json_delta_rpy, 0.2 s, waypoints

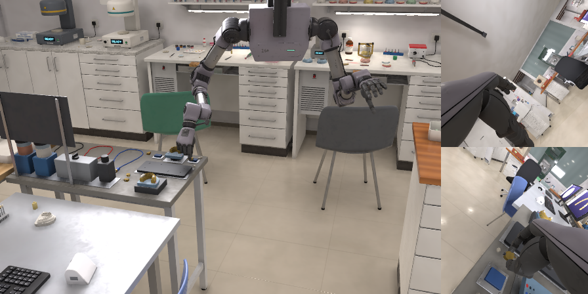R 327 -427 39, -1 -1 -100, 98 -21 -1, 5, tips 15 32 124, 21 59 126, 5 44 65, -12 42 57, -28 39 53. L 559 337 376, 80 19 -57, -60 25 -76, 96, tips 15 12 123, 26 -105 124, 5 -106 125, -16 -106 122, -40 -102 103. Base. Camera 2286 -148 958, -91 -6 -40, -5 100 -3

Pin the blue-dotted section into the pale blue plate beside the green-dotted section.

{"right": {"position": {"x": -24.9, "y": 6.1, "z": -1.8}, "rotation": {"roll": 0.1, "pitch": 0.0, "yaw": -7.6}, "grip": 0.00, "thumb": {"thumb_x": 2.0, "thumb_y": 7.0, "thumb_z": -1.8}, "index": {"index_x": -1.0, "index_y": -6.4, "index_z": -2.6}, "middle": {"middle_x": 0.0, "middle_y": -0.4, "middle_z": 0.3}, "ring": {"ring_x": 0.2, "ring_y": -1.3, "ring_z": 1.1}, "little": {"little_x": 0.4, "little_y": -0.7, "little_z": 0.7}}, "left": {"position": {"x": 0.3, "y": 0.7, "z": 0.0}, "rotation": {"roll": 0.1, "pitch": 0.0, "yaw": 0.1}, "middle": {"middle_x": 0.0, "middle_y": 0.1, "middle_z": 0.0}}, "base": {"forward": 0.1, "left": -0.1, "turn_left": 0.0}}
